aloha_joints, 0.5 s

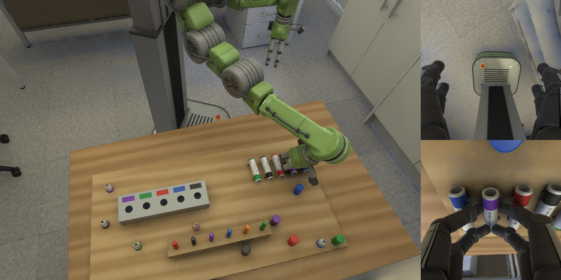R joints 33 34 37 25 130 149 -119, 519 -437 36, -16 30 -94, -89 -46 0, 15, tips 18 -15 146, 18 16 146, -18 8 144, -18 -8 144. L joints -24 -41 91 66 113 155 -132, 384 59 79, 0 0 -100, 0 -100 0, 126, tips 18 74 147, 18 -74 147, -18 -74 147, -18 74 147. Torso joints 654. Base. Camera 354 -933 831, -13 53 -84, 96 26 2
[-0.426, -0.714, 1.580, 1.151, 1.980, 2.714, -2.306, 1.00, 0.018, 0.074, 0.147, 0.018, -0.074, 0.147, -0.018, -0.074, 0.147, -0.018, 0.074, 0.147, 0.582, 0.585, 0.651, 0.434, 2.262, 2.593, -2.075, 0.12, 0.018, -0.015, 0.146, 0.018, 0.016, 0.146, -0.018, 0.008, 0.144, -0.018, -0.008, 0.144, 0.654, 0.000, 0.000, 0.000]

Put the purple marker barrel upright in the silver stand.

[-0.426, -0.716, 1.580, 1.154, 1.980, 2.714, -2.306, 1.00, 0.018, 0.074, 0.147, 0.018, -0.074, 0.147, -0.018, -0.074, 0.147, -0.018, 0.074, 0.147, 0.641, 0.225, 1.247, 0.424, 2.030, 2.769, -2.192, 0.00, 0.018, -0.010, 0.144, 0.018, 0.007, 0.143, -0.018, 0.008, 0.143, -0.018, -0.008, 0.143, 0.655, 0.000, 0.000, 0.000]
